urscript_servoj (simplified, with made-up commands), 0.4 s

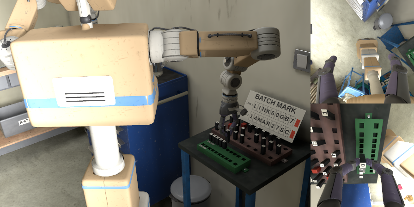R joints 64 93 -101 122 -58 -15 -15, 168 -478 114, -2 3 -100, -63 78 4, 8, tips 0 -12 145, 0 13 146. L joints 126 3 -111 84 -76 37 -102, 397 99 388, 0 0 -100, 0 -100 0, 126, tips 0 75 146, 0 -74 147. Torso joints 705. Base. Camera -1059 -342 859, 89 11 -44, 9 -99 -8
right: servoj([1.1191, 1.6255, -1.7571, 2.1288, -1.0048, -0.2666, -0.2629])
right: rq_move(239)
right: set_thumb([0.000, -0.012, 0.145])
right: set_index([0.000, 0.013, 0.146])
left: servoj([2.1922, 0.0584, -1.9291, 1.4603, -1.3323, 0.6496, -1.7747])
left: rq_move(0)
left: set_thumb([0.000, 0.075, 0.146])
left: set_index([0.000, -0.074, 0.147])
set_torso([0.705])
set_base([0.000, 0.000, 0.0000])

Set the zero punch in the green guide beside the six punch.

right: servoj([1.0550, 1.5720, -1.8095, 2.0675, -0.8864, -0.3086, -0.3188])
right: rq_move(255)
right: set_thumb([0.000, 0.008, 0.135])
right: set_index([0.000, -0.017, 0.130])
left: servoj([2.1927, 0.0601, -1.9275, 1.4636, -1.3325, 0.6486, -1.7728])
set_base([0.000, 0.000, -0.0004])
